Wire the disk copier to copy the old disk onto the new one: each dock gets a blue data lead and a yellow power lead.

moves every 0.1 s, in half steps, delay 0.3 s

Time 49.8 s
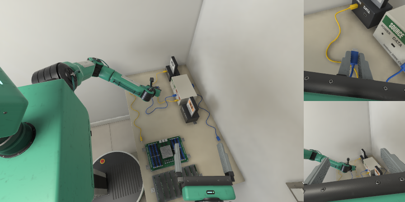C559 R531607278498507600600500502110e504681181 L509740425536561570589500454016e409671412

L515496556500538500500
L516498554501538498500
L516500554501538498500
L516504552501538498500
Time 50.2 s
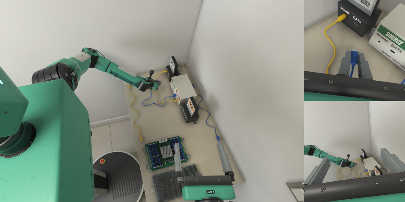C559 R531607278498507600600500502110e504681181 L512739438554561557573500431016e404659420

L519506551500538500500
L523512546500538500500
L528518541501536498500
L533526528501530498500
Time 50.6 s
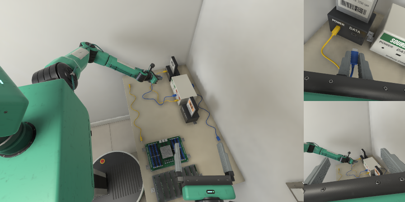C559 R531607278498507600600500502110e504681181 L516740450568561540551500414016e403652424

L533528515500522500500
L520518503502512501500
L505504497
hold
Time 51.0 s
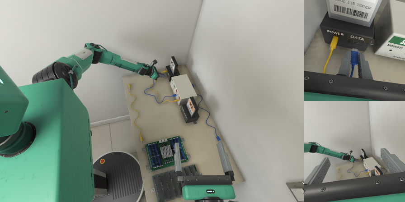C559 R531607278498508600600500502110e504681181 L523745458576561522528499404016e410654423

hold
hold
hold
hold
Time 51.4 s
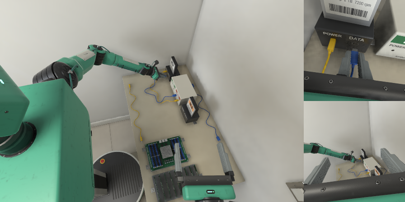C559 R531607278498507600600500502110e504681181 L525747458577561520525500403016e413656422

L499498496
hold
hold
hold
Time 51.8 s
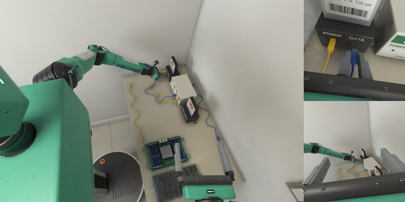C559 R531607278498507600600500502110e504681181 L525747458577561520525500403016e413656422

hold
L504496501
L509494503
L512494502
L511496499501500503500
L508498501
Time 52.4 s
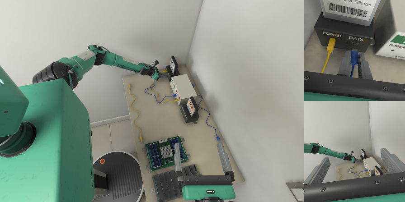C559 R531607278498507600600500502110e504681181 L525747459577561520525500403016e414656422

L509496503500500500500
L512500502
L516498501
L518500502
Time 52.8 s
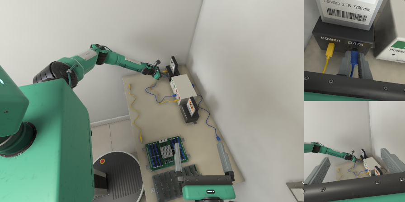C559 R531607278498507600600500502110e504681181 L528746459576561520525501403016e417655422

L522500503
L520500503
hold
L504500499
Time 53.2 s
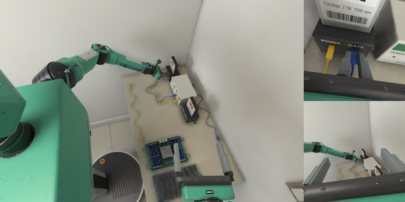C559 R530607278498507600600500502110e504681181 L529746460576562520525500403016e420655422

L497500497
L495500496
hold
hold
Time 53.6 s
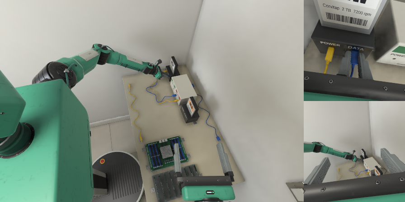C559 R531607278498507600600500502110e504681181 L530747460576562520525501403016e421655422

L497500495500500500516
hold
hold
L499496497
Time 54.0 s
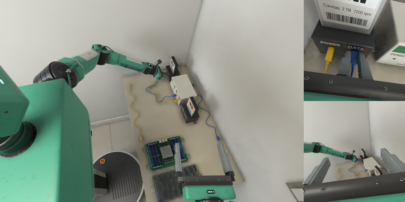C559 R531607278498507600600500502110e504681181 L530747460577561520525500403016e420655422

L489486496500500500497
L469468492501496498500
L453460489501486496500
L446462484501474496500
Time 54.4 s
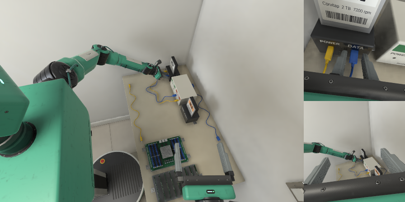C559 R531607278498507600600500502110e504681181 L530747460577561520525500403032e419655422

L442468483502466494500
L442476483503462492500
L441482480504462493500
L440486478504462495500
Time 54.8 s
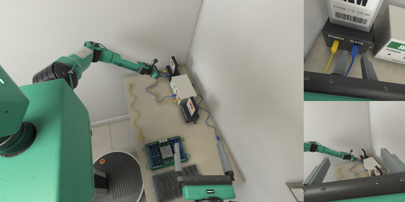C559 R531607278498507600600500502110e504681181 L521740458575560528535500406029e408651424

L438490477504462495500
L439496475503462497500
L437498473501462496500
L437498473501462498500
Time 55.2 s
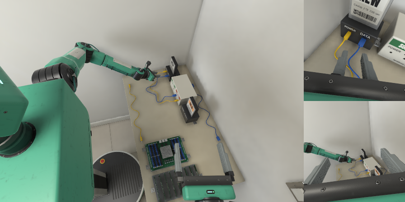C559 R531607278498507600600500502110e504681181 L507736453565555552562500422029e394652422

L436500472500462500500
L436500470500462500500
L436502470500460500500
L434504469499460502500
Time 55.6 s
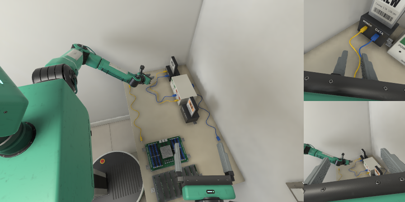C559 R531607278498507600600500502110e504681181 L496736448552553567579500439029e391654421

L434506469497462501500
L436504470497462501500
L435508468495462503500
L435510468493462502500
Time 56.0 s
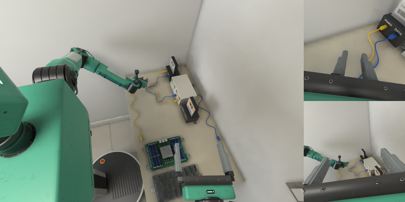C559 R531607278498507600600500502110e504681181 L482736442530554579593500464029e388658418

L437512468494462500500e488532473
L437514468494462500500
L437516466494462500500
L437518466492462499500
